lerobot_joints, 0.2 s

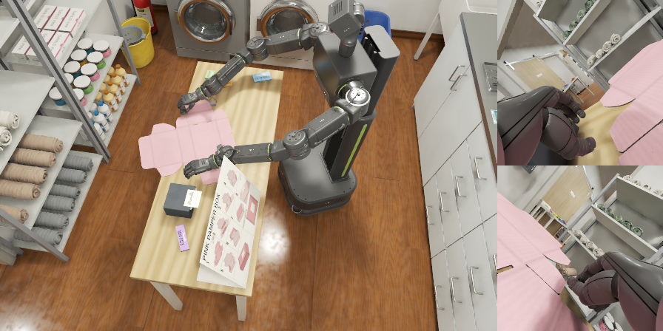R joints 66 26 -80 57 11 -25 68, 766 -162 18, 50 6 -87, 86 11 50, 0, tips 29 47 98, 18 48 106, 4 34 87, -9 33 88, -17 32 87. L joints 83 25 -112 51 15 -20 95, 787 210 43, 49 -2 -87, -87 5 -49, 31, tips 13 -18 104, 18 -61 105, 3 -61 105, -10 -61 102, -23 -63 92. Torso joints 698. Base. Camera 759 1056 1448, -14 -50 -86, -97 25 1
{"right_j1.pos": 65.9, "right_j2.pos": 25.8, "right_j3.pos": -79.5, "right_j4.pos": 56.8, "right_j5.pos": 10.8, "right_j6.pos": -24.8, "right_j7.pos": 68.3, "right_grip.pos": 0, "right_thumb_x.pos": 28.7, "right_thumb_y.pos": 46.8, "right_thumb_z.pos": 97.7, "right_index_x.pos": 17.9, "right_index_y.pos": 47.9, "right_index_z.pos": 105.5, "right_middle_x.pos": 4.3, "right_middle_y.pos": 34.1, "right_middle_z.pos": 86.7, "right_ring_x.pos": -8.6, "right_ring_y.pos": 32.9, "right_ring_z.pos": 87.6, "right_little_x.pos": -17.0, "right_little_y.pos": 32.4, "right_little_z.pos": 86.6, "left_j1.pos": 83.0, "left_j2.pos": 25.4, "left_j3.pos": -111.9, "left_j4.pos": 51.2, "left_j5.pos": 14.9, "left_j6.pos": -20.0, "left_j7.pos": 94.7, "left_grip.pos": 38, "left_thumb_x.pos": 12.6, "left_thumb_y.pos": -17.9, "left_thumb_z.pos": 103.9, "left_index_x.pos": 17.6, "left_index_y.pos": -61.0, "left_index_z.pos": 104.8, "left_middle_x.pos": 3.4, "left_middle_y.pos": -61.1, "left_middle_z.pos": 104.9, "left_ring_x.pos": -10.4, "left_ring_y.pos": -60.8, "left_ring_z.pos": 102.2, "left_little_x.pos": -22.8, "left_little_y.pos": -62.6, "left_little_z.pos": 91.9, "t1.pos": 697.8, "forward.pos": 0.0, "left.pos": 0.0, "turn_left.pos": 0.0}

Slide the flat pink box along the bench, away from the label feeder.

{"right_j1.pos": 64.3, "right_j2.pos": 24.7, "right_j3.pos": -78.4, "right_j4.pos": 54.7, "right_j5.pos": 8.2, "right_j6.pos": -23.4, "right_j7.pos": 69.3, "right_grip.pos": 0, "right_thumb_x.pos": 28.9, "right_thumb_y.pos": 46.7, "right_thumb_z.pos": 97.6, "right_index_x.pos": 17.8, "right_index_y.pos": 48.0, "right_index_z.pos": 105.8, "right_middle_x.pos": 4.3, "right_middle_y.pos": 31.1, "right_middle_z.pos": 82.7, "right_ring_x.pos": -8.1, "right_ring_y.pos": 29.0, "right_ring_z.pos": 83.6, "right_little_x.pos": -15.0, "right_little_y.pos": 29.4, "right_little_z.pos": 84.2, "left_j1.pos": 79.0, "left_j2.pos": 24.3, "left_j3.pos": -108.9, "left_j4.pos": 48.0, "left_j5.pos": 9.8, "left_j6.pos": -19.0, "left_j7.pos": 96.7, "left_grip.pos": 38, "left_thumb_x.pos": 12.7, "left_thumb_y.pos": -17.6, "left_thumb_z.pos": 103.9, "left_index_x.pos": 17.6, "left_index_y.pos": -61.1, "left_index_z.pos": 104.8, "left_middle_x.pos": 3.4, "left_middle_y.pos": -61.0, "left_middle_z.pos": 105.4, "left_ring_x.pos": -10.5, "left_ring_y.pos": -60.7, "left_ring_z.pos": 102.3, "left_little_x.pos": -22.8, "left_little_y.pos": -62.4, "left_little_z.pos": 91.9, "t1.pos": 698.0, "forward.pos": 0.0, "left.pos": -0.1, "turn_left.pos": 0.0}
